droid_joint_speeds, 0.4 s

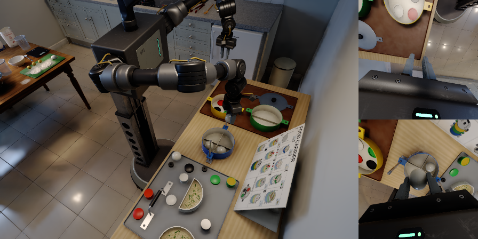R joints 103 0 -116 78 -67 18 -47, 565 -38 232, 0 0 -100, 59 -81 0, 42. L joints 124 60 -123 128 -78 11 -125, 403 395 293, 0 0 -100, -99 15 0, 22. Torso joints 881. Base. Camera 669 -748 1013, -33 58 -75, 91 42 -7

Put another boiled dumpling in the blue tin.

[-0.32, -0.06, -0.14, -0.18, 0.17, -0.21, -0.07, 0.63, 0.00, 0.00, 0.00, 0.00, 0.00, 0.00, 0.00, 0.80, 0.000, 0.000, 0.000, 0.000]
